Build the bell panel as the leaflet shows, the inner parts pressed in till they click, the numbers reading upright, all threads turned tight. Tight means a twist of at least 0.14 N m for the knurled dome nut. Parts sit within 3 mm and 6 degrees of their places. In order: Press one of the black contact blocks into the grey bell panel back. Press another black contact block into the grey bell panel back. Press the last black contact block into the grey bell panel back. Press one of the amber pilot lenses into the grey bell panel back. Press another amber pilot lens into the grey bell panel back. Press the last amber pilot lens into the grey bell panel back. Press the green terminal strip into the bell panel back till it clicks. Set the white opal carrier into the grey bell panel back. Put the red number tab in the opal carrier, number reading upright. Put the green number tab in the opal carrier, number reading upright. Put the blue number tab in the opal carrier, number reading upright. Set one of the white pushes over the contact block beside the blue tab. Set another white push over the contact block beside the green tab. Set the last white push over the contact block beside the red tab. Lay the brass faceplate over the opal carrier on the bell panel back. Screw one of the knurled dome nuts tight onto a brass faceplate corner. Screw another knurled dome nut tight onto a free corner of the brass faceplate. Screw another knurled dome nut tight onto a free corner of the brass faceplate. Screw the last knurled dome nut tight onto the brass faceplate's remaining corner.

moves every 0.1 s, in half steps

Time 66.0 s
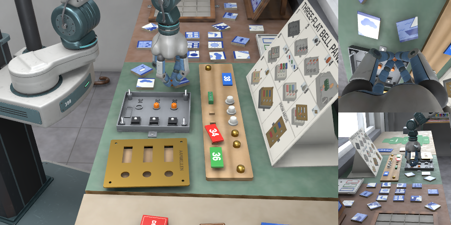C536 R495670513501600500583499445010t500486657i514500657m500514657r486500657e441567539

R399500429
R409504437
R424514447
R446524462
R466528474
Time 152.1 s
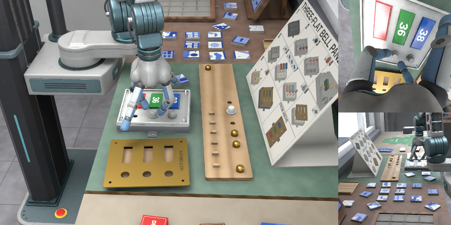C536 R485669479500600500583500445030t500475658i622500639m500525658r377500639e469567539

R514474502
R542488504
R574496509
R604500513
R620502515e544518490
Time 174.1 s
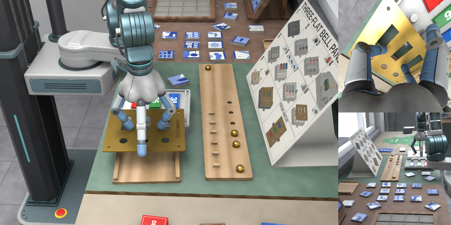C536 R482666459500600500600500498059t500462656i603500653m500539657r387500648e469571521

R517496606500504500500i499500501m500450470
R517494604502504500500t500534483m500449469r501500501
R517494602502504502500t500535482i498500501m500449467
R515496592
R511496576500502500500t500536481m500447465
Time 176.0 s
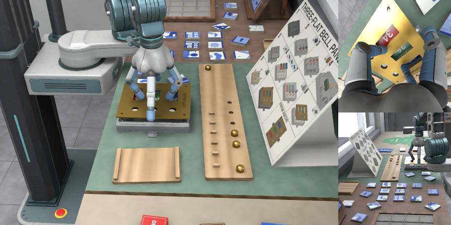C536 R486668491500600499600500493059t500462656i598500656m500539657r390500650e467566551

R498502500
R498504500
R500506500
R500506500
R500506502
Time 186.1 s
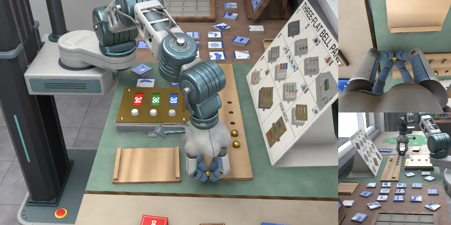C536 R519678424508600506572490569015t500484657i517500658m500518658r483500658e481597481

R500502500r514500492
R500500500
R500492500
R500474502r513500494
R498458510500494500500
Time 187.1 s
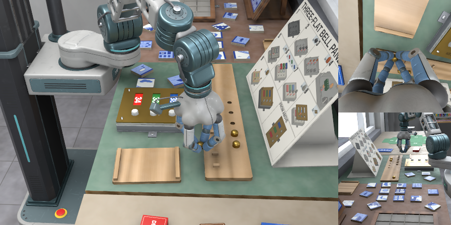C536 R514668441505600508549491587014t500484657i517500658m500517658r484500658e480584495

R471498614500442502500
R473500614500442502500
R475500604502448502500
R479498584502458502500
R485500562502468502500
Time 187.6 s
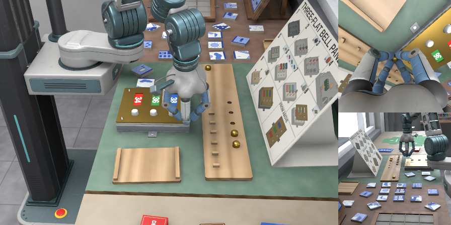C536 R508667468501600509505491600014t500484657i517500658m500517658r484500658e477572518

R490504540502478502500
R494504522502488500500
R498502510
R500502502
hold
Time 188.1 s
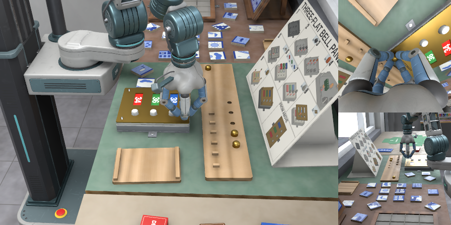C536 R506668472500600510497490599014t500484657i517500658m500517658r484500658e476571522

hold
R500500500
hold
hold
R500504500500480500500
R500508500500460500500e510506500
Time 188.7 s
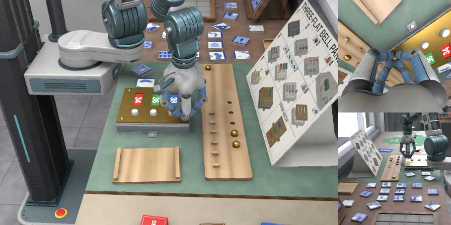C536 R506669472499600510487490599014t500484657i517500658m500517658r484500658e476571522

R500510500500454500500
R500510502500458500500
R500508498500484500500
R500506498498518500500
R500504502494558500500
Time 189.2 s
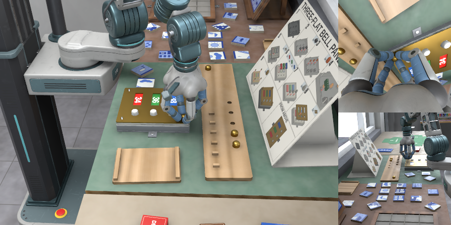C536 R506671472498600509477491597014t500484657i516500657m500516657r484500658e477572521

R498500502492588500500t500506498i488500494m501490495r512500494
R500500502492604502500t500507497i487500493m501489494r513500493
R500500502492610504500m501489495
R500500502492614504500m501489494
R500500502494614504500i487499493m501489495r513499493
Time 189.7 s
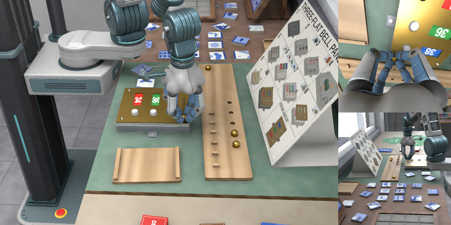C536 R506671472501600501568499573014t500484657i516500657m500516657r484500658e477571527

R500500500496612504500
R502500500498612502500
R500500500500612500500
R500500500500612500500
R500500500500614500500
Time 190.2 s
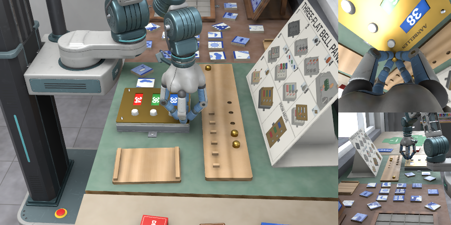C536 R506671472500600499597500478014t500484657i516500657m500516657r484500658e478572529

R500500500500614500500
R500500500502612500500i488499494m501489495r514499493
R500500500502612500500i488499494m501489495r514499493
R500500500500612500500i488499494m501489495r514499493
R500500500500612502500i488499494m501489495r514499493
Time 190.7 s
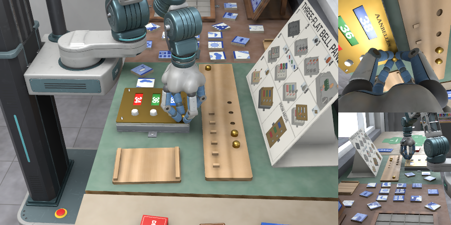C536 R506671472500600500530500405014t500484657i516500657m500516657r484500658e478572529

R500502500500612500500i488499494m501490495r514499493
R500502500500612500500i488498494m501490495r514498493
R500500500500612500500i488498494m501490495r514498493
R500500500502614500500i488498494r514498493e504510504
R500500500500614500500i488498494r514498493
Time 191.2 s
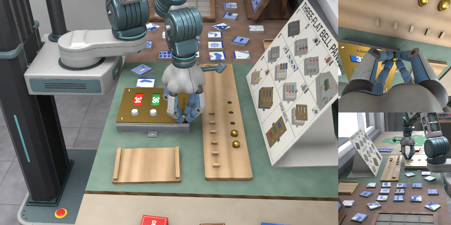C536 R506671472500600500432500426014t500484657i516500657m500517657r484500658e479574530

R500502500500612500500t500508496i488498494r514498493
R500502500500612500500i488498494r514498493
R500500500500612500500i488498494r514498493
R500500500500614500500i488498494r514498493
R500502500500614500500i487498494r514498493
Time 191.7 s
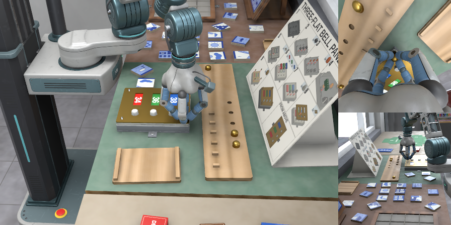C536 R506671472500600500402500522014t500484657i516500657m500517657r484500658e479574530

R500502500500612500500i487498494r514498493
R500500500500604500500i487498494r514498493
R500500500500566500500i487498493m500490496r514498493
R500502500500526500500i487498493r514498493
Ri487498493r514498493
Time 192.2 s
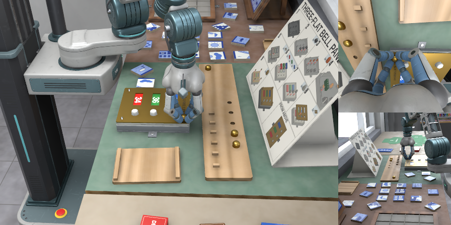C536 R506671472500600500433500574014t500484657i516500657m500517657r484500658e479575531

Ri488498494r514498493
R500500500t500506497i491498495m500493497r511498495
R500498500t500502499i497499498m500497499r504499498
R500494500500498500500t500499500i501500500m500501500r499500500
R500494500500488500500t500497500i503500500m500503500r497500500
R500494500498472500500t500496500i504500500m500504500r496500500
R500496500498436500500i503500500
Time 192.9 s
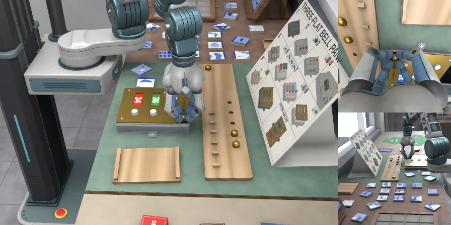C536 R506670472500600500426500567019t500481657i519500657m500519657r481500658e479574531

R500498500500400500500m500502500r497500500
R500500500502384500500
R500502500500382500500r499500499
R500500500500382500500
R500500500500382500500e500502502
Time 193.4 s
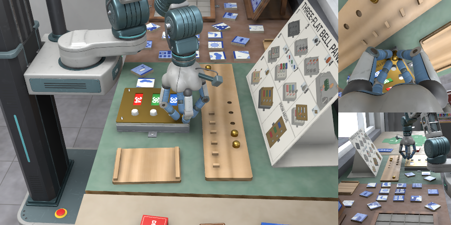C536 R507670472500600500404500472023t500479657i521500657m500521657r478500657e479573531

R500500500500380500500
R500500502500380500500
R500500500500382500500
R498500498502382500500
R500500500502382500500
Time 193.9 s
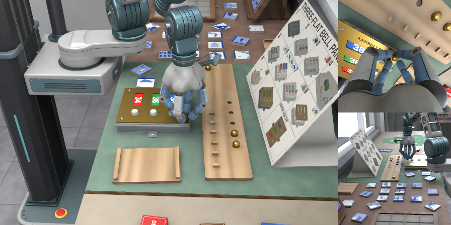C536 R506670472500600500482500402023t500479657i521500657m500521657r478500657e478573530

R500500500500382500500
R500500500500380500500
R500500500500380500500
R500500500500382500500
R500500500500382500500
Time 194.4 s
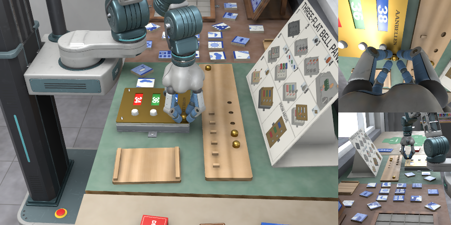C536 R506670472500600500579500439023t500479657i521500657m500521657r478500657e478572529

R500500500500382500500e500502500
R500500500500382500500
R500500502500382500500
R500500500500380500500
R500500498500380500500
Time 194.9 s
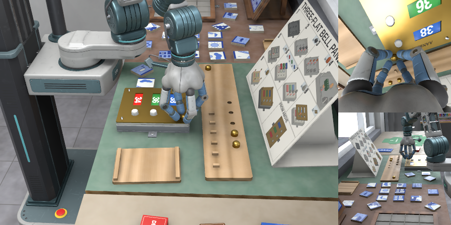C536 R506670472500600500590500543023t500479657i521500657m500521657r478500657e477571529

R500498500500382500500
R500500500500382500500
R500500500500382500500
R500500500500382500500
R500502500500390500500e500498498
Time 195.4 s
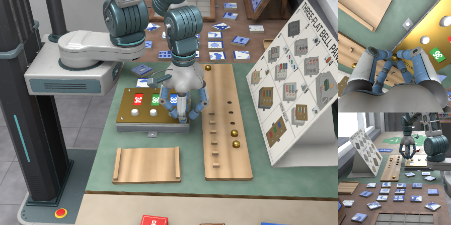C536 R506670472500600500503500600023t500479657i521500657m500521657r478500657e476570527

R500502500500430500500
R500502500500474500500
R500500500
hold
Rt500505500i495500500m500495500r504500500
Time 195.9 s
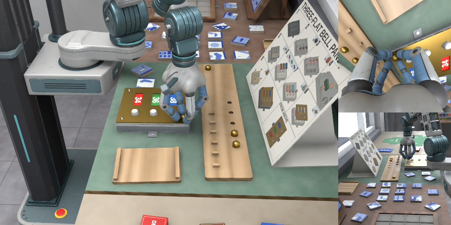C536 R506671472500600500472500596023t500479657i521500657m500521657r478500657e476570527

R500502500
R500502500500502500500t500505500i495500500r504500500
R500502500500512500500t500501500i499500500m500495500r504500500
R500502500500528500500m500500499r504500501
R500502500500564500500t500500499i500500499m500500499r505500500
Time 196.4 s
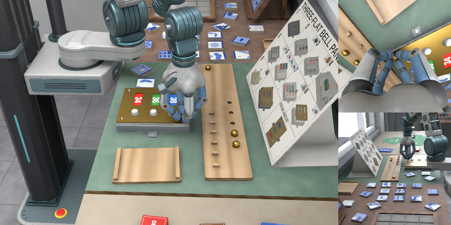C536 R506671472500600500481500598016t500482658i518500658m500517658r483500658e476570527

R500502500500600500500t500504498i494500497m500495497r503500498
R500502500500616500500t500507497i489500495m500490496r507500495
R498500500500620500500t500510496i485500493m500486494r511500493
R500500500500620500500
R500502500500620500500t500508496i487500494
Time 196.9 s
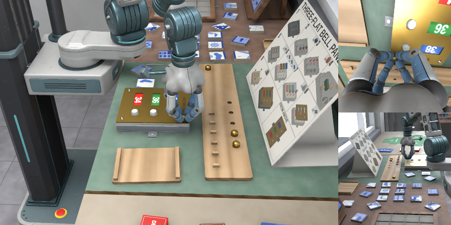C536 R506671472500600500574500567012t500484657i516500657m500516657r484500657e477571528

R500502500500620500500
R500502500500620500500
R500502500500620500500
R500502500502620500500
R500502500502620500500
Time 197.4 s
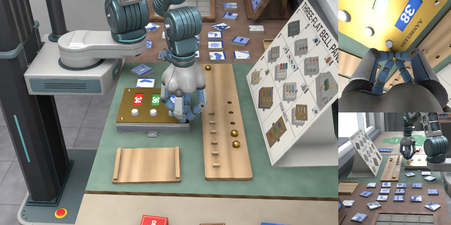C536 R506671472500600500593500463012t500485657i516500657m500516657r484500657e478572529

R500502500500620500500
R502502500500620500500
R502502500500620500500e506510506
R500502500500618500500
R500502500500618500500
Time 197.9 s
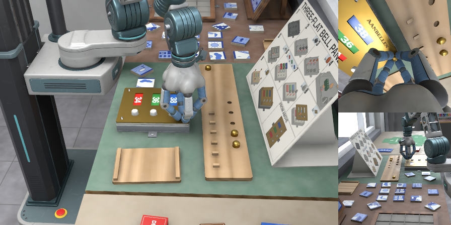C536 R506671472500600500509500400012t500485657i516500657m500516657r484500657e478573530

R500502500500620500500
R500502500500620500500
R500502500500620500500
R500502500500620500500
R500502500500620500500
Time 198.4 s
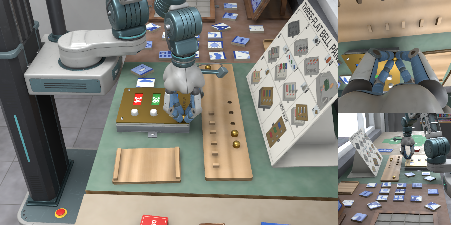C536 R506671472500600500415500448012t500485657i516500657m500516657r484500657e479574530

R500502500500620500500
R500502500500620500500
R500502500500620500500
R500502500500620500500
R500502500500612500500
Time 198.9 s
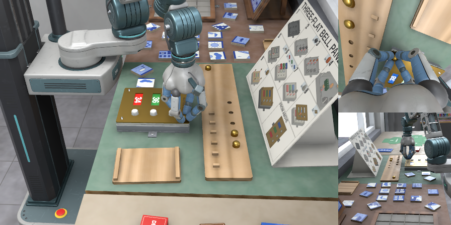C536 R506671472500600500415500553012t500485657i516500657m500516657r484500657e479574531

R500502500500570500500
R500502500500526500500
hold
hold
Rt500505498i490500496m501491496r508500496
R500500500500496500500t500502500i497500499m500497499r503500499
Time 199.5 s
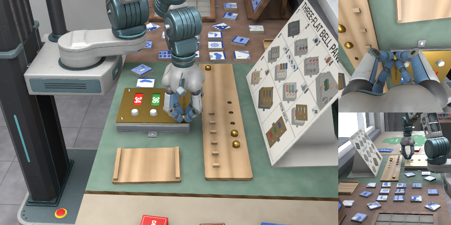C536 R506671472500600500436500577012t500484657i516500657m500516657r484500657e479574531

R500498500500486500500t500499500i501500500m500501500r499500500
R500498500500470500500t500497500i503500500m500503500r497500500
R500498500500436500500t500496499i503500499m500504499r496500499
R500500500500400500500r497500500
R500500500500384500500t500498500i502500500e502504500
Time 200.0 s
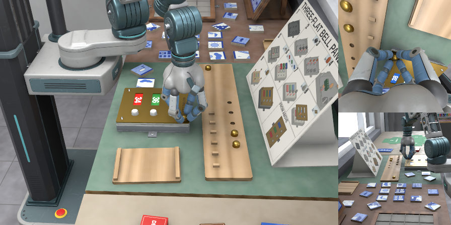C536 R506671472500600500409500541020t500480657i520500657m500520657r481500656e479574531

R500498500500380500500m500502500r498500501
R500498500500380500500t500499501m500501501
R500500498500380500500i501500500
R500502500500380500500
R500500502500380500500
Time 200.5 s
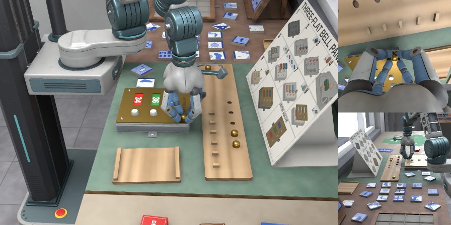C536 R506671472500600500423500436024t500479658i521500657m500521658r479500657e479574531

R500500500500380500500
R500500498500380500500
R500500500500380500500
R500500500500382500500
R500500500502382500500
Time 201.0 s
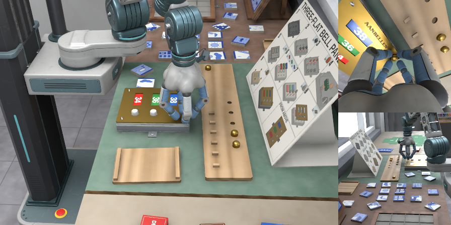C536 R506671472500600499523500403024t500479658i521500657m500521658r479500657e478572530

R500500500502380500500
R500500500500380500500
R500500500500380500500e500500502
R500498500500380500500
R500500500500380500500
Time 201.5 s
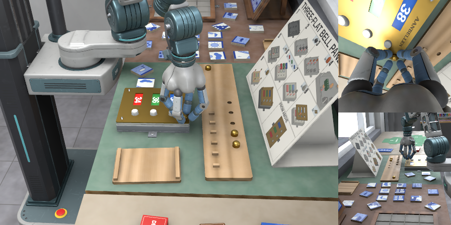C536 R506670472500600500597500477024t500479658i521500657m500521658r479500657e478572529

R500500500500380500500
R500500500500382500500
R500500500500382500500
R500500500500380500500
R500500500500380500500
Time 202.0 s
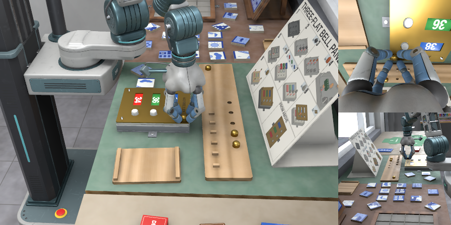C536 R506671472500600500564500577024t500479658i521500657m500521658r479500657e477571528

R500500500500380498500
R500502500500380498500e498500498
R500502500500388500500
R502500502500430500500
R498500500500474500500
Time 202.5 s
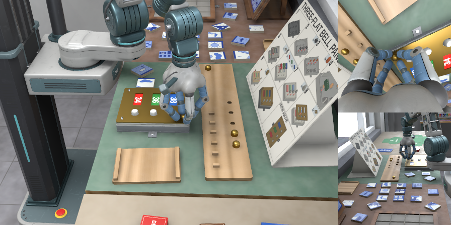C536 R507671472500600500473500596024t500479658i521500657m500521658r479500657e476570527

hold
R500500500
Rt500506500i495500500m500495500r504500500
R500502500
R500502500500504500500t500506500m500494500r505500500
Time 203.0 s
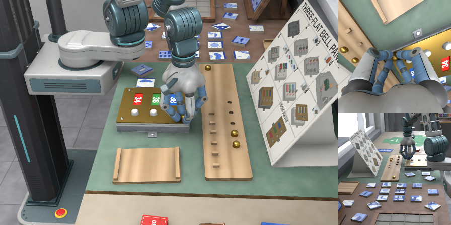C536 R506671472500600500471500596017t500482658i519500657m500519658r481500657e476570527

R500502500500512500500t500501499i499500500m500499499r505500500
R500502500500528500500t500504498i496500498m500495497r503500498
R500502500500564500500t500507496i491500496m500490495r507500496
R500502500500600500500t500510495i487500493m500486493r511500493
R500502502500616500500t500509496i488500494m500487494
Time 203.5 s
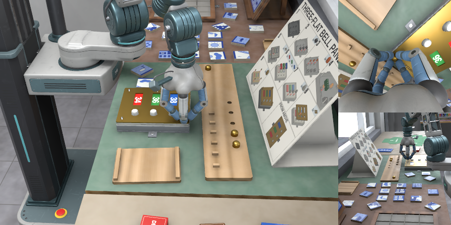C536 R506671472500600500516500599014t500484657i517500657m500517657r484500657e477571527

R500502502500620500500r510500495
R500502500500620500500
R500502500502620502500t500508496
R502502500502620500500
R502502500500620500500
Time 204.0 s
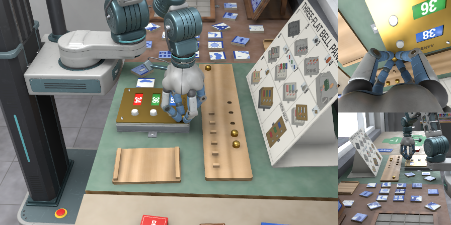C536 R506671472500600500596500529013t500484657i516500657m500516657r484500656e477571528

R500502500500620500500
R502502500500620500500
R502502500500620500500
R502502500500620500500
R500502500500620500500
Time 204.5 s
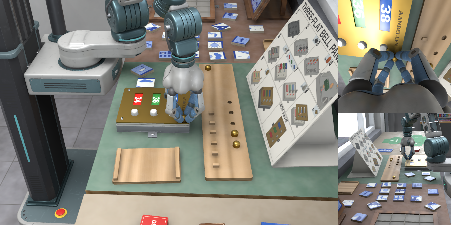C536 R506671472500600500568500427013t500484657i516500657m500516657r484500656e478572529

R500502500500618500500
R500502500500618500500
R500502498500620500500e504510504
R500502500500620500500
R500502500500620500500
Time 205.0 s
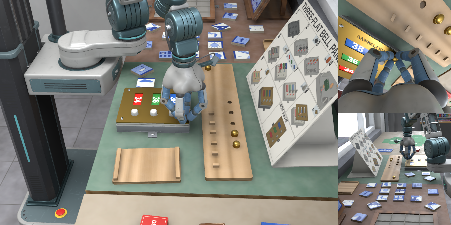C536 R506671472500600500466500406013t500485657i516500657m500517657r484500656e479574530

R500502498500620500500
R500502500500620500500
R500502500500620500500
R500502500500620500500
R500502500500620500500
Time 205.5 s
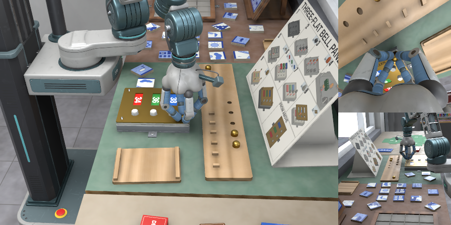C536 R507671472500600500401500489013t500485657i516500657m500517657r484500656e479574530

R500502500500620500500
R500502500500620500500
R500502500500612500500
R500502500500570500500
R500502500500526500500
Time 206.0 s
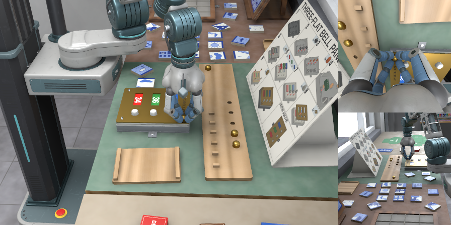C536 R506671472500600500434500576013t500485657i516500657m500517657r484500656e479575531

hold
hold
R500500500t500505498i491500496m501491496r507500497
R500498500t500502499i497500499m500497499r502500499
R500498500500488500500t500499500i501500500m500501500r499500500
R500496500500470500500t500497500i503500500m500503500r497500500
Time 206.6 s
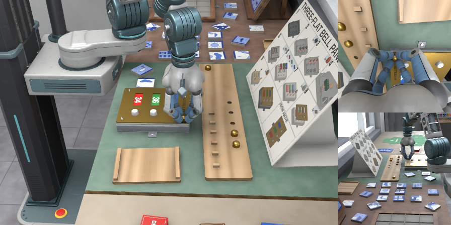C536 R506671472500600500431500573016t500483657i518500657m500518658r483500657e479575531

R500498500500434500500t500497500i503500500m500503500r497500500
R500500500500400500500r497500500
R500500500500384500500t500498500m500502500r499500500
R500498500500380500500t500498500i501500500r499500501e502502502
R500500500500380500500t500498500i501500500r499500501
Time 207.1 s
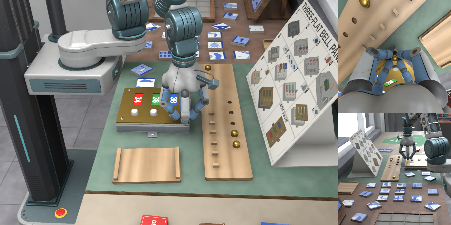C536 R507671472500600500401500486022t500480657i520500657m500521658r480500657e479574531

R500500502500380500500i501500500
R500500500500380500500i501500500r499500500
R500500500500380500500
R500500500500380500500r499500500
R498500498500382500500
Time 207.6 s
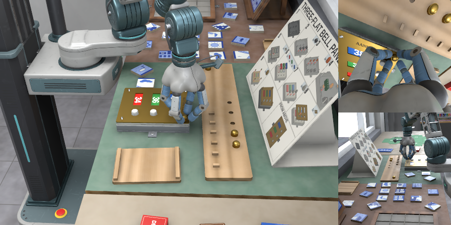C536 R506671472499600500468500405023t500479657i521500657m500521658r479500657e479573530

R500500500500382500500
R500500500500380500500
R500500500502380500500
R500500500502380500500
R500500500500380500500
